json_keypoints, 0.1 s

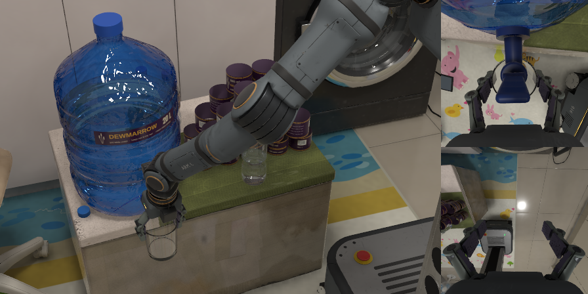R 641 -216 801, 0 0 -100, 0 -100 0, 106. L 232 610 421, 25 5 -97, 18 -98 0, 78. Camera -890 767 1581, 75 -20 -63, -27 -96 -2
{"right": {"points": [641.3, -215.4, 921.0, 641.1, -152.6, 800.8, 641.1, -278.6, 801.1]}, "left": {"points": [201.9, 604.7, 537.2, 241.3, 562.2, 421.3, 223.7, 658.5, 421.3]}}

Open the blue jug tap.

{"right": {"points": [640.9, -215.6, 920.9, 640.8, -152.7, 800.9, 640.8, -278.7, 801.0]}, "left": {"points": [216.3, 606.7, 537.5, 255.0, 569.2, 421.6, 239.1, 656.0, 421.7]}}
